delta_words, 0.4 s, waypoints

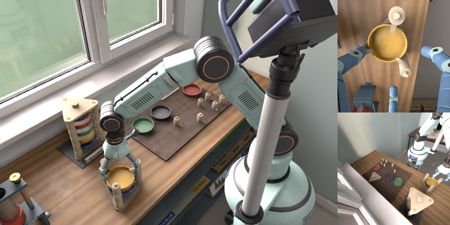R -167 850 657, -2 100 1, 30 1 -95, 106, tips 0 -61 147, 53 31 147, -52 30 147. Base. Camera 1041, 1 66 75, 100 -2 0

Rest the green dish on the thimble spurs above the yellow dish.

R right 22 down 6 away 152 cw 5 tipright 1 open 17t500491499i507504500m493504499 B500500500
